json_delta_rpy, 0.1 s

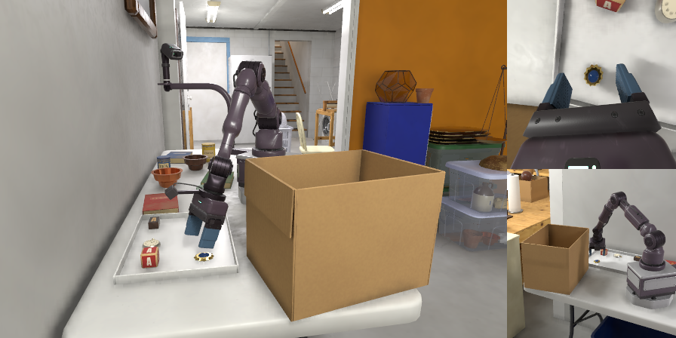R 496 116 65, 33 -12 -94, -34 -94 0, 73. Camera 1015 652 424, -79 -56 -24, -58 81 0

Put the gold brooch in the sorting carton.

{"arm": {"position": {"x": 0.5, "y": -0.4, "z": -9.7}, "grip": 0.72}}
